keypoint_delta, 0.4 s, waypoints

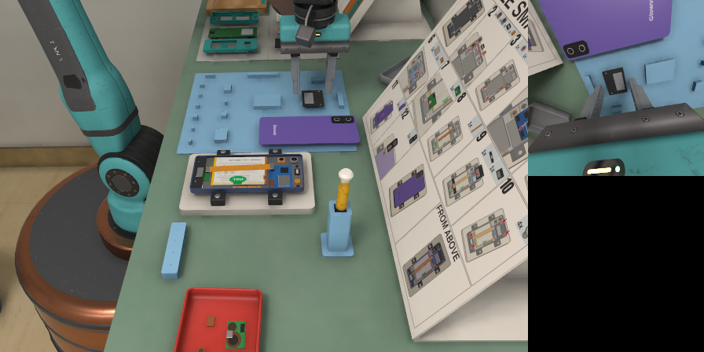R 69 465 767, 0 100 0, -100 0 1, 45. Camera 1364, -2 66 75, 100 3 0

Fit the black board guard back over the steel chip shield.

R501515500
